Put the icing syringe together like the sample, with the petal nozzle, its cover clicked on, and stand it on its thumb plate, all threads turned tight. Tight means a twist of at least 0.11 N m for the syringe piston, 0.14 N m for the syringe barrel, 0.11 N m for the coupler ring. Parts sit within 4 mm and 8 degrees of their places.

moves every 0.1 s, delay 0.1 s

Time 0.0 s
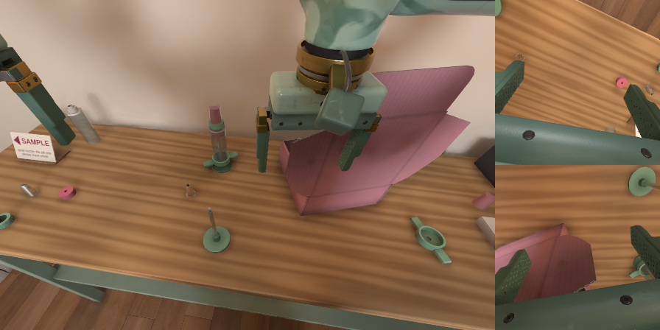C546 R521558306500600500400500497110e592508295 L428545306501600500400501498110e382493249 E498546

hold
L499499499
L497499499
R500499499 L493499499501499500500
L488498499502497500500e496501490
L483497497502496500500e495501486
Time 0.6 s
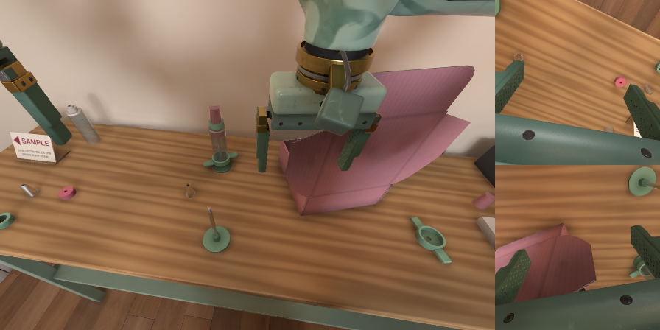C546 R521558306500600500400500497110e592508295 L425545305501600501400501497110e380494247 E498546

L479496496502496500500e493503484
L475497496502496499500e491506482
L471499494502496499500e490508479
L470500492502495499500e489511477
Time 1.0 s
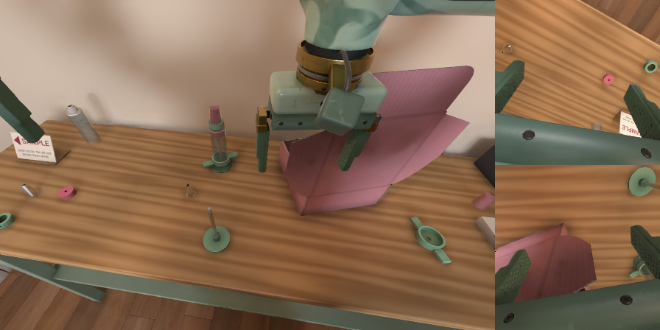C546 R521558306500600500400500497110e592508295 L415544304502600505401503490110e376497239 E498546

L469502491503495498500e489514476
L469505490503496497500e488517476
L470508489502497496500e488520477
L473511489501498495500e488524480
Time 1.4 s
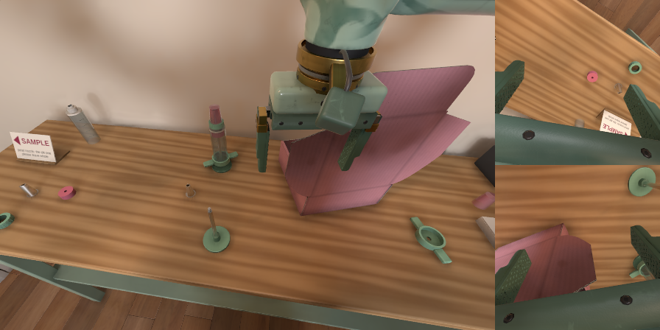C546 R521558306500600500400500497110e592508295 L402545300506599509402508484110e371505228 E498546

L476515490501500495500e488527483
L480519491501501495500e489529486
L486521493501503494500e490531491
L492523497501505494500e491532498
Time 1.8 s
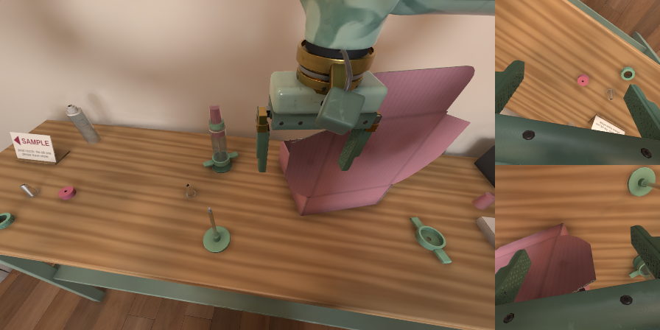C546 R521558306500600500400500497110e593508295 L392552297516598512403517484110e365519222 E498546

L497525501500507495500e492531504
L502525503500510495500e493532509
L508523506500512496500e494531514
L512520510501513498500e496526519
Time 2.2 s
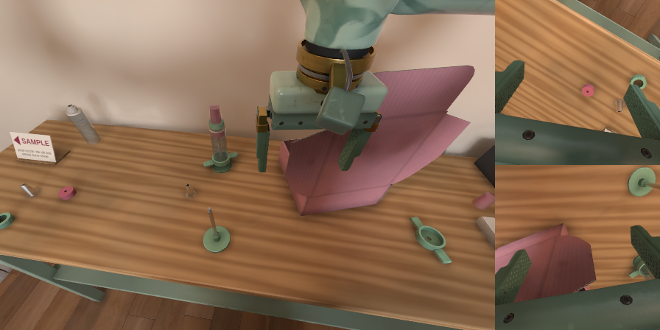C546 R521558306500600500400500497110e593508295 L391563297526596510404526497110e362533225 E498546

L515518512501514499500e497520522
L518516513501515500500e500516525
L518512514501516502500e501513527
L517508513501516503500e502510529
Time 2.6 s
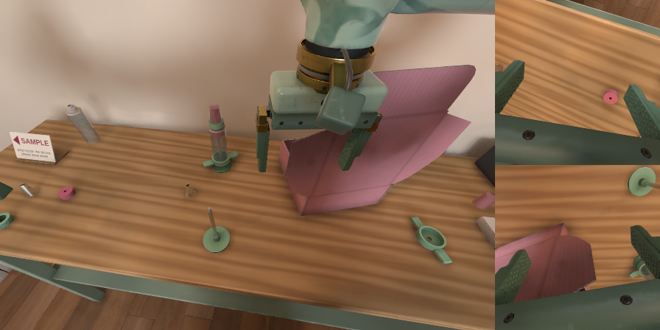C546 R521558306500600500400500497110e592508294 L398571303528596505406527518110e362540236 E498546

L516505513501515505500e503504527
L515503513501514506500e504496525
L513501512502514507500e504489522
L510499510502513508500e505489520
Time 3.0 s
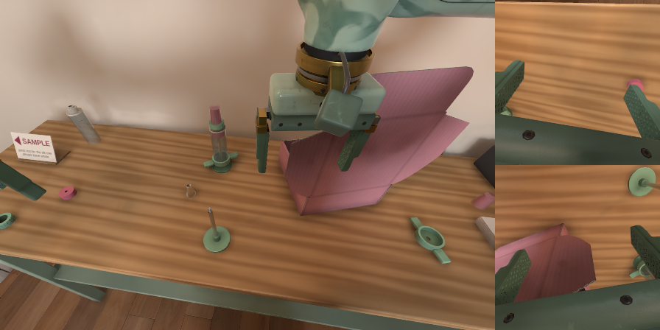C546 R521559306500600500400500497110e592508295 L404574309522598500411520540110e364540247 E498546

L508497509501511508500e505489518
L506496508501510508500e506488517
L503496507501509507500e505488513
L502496505501507506500e504491510
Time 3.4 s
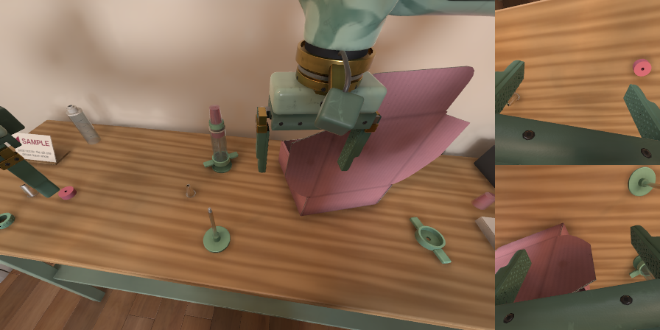C546 R521559306500600500400500497110e592508295 L408573313510600499417508555110e366534254 E498546

L501496504501506506500e503491507
L500496503501504505500e503491506
L500496502500503504500e502492504
L500498501500502502500
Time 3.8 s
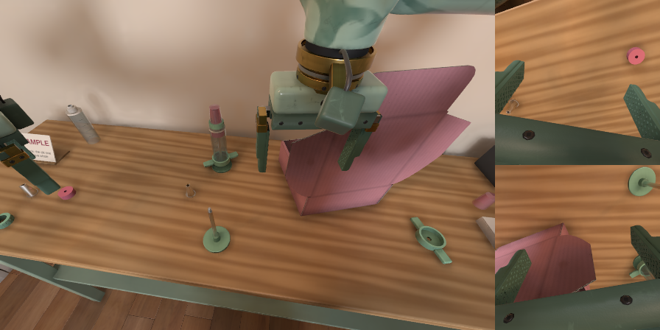C546 R521558305500600500400500497110e592508295 L408571315502600500421501562110e368530257 E498546

hold
hold
hold
hold
hold
